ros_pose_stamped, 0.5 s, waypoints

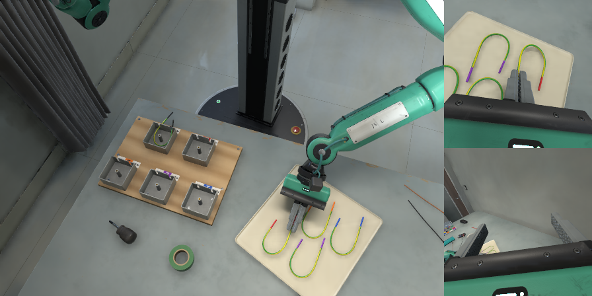R 584 -181 536, 66 75 -8, 75 -66 -2, 110. L 560 366 33, 77 3 -64, 4 -100 0, 2. Camera 873 369 915, -43 -26 -86, -45 89 -5
right_pose: {position: {x: 0.5844, y: -0.1814, z: 0.5357}, orientation: {x: -0.671, y: -0.296, z: -0.616, w: 0.289}}
right_gripper: {position: 0.1100}
left_pose: {position: {x: 0.5601, y: 0.3657, z: 0.0326}, orientation: {x: -0.905, y: -0.016, z: -0.424, w: 0.009}}
left_gripper: {position: 0.0021}

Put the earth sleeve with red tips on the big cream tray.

right_pose: {position: {x: 0.5845, y: -0.1816, z: 0.5356}, orientation: {x: -0.671, y: -0.295, z: -0.616, w: 0.289}}
left_pose: {position: {x: 0.5594, y: 0.3696, z: 0.0268}, orientation: {x: -0.905, y: -0.016, z: -0.424, w: 0.010}}
left_gripper: {position: 0.0001}
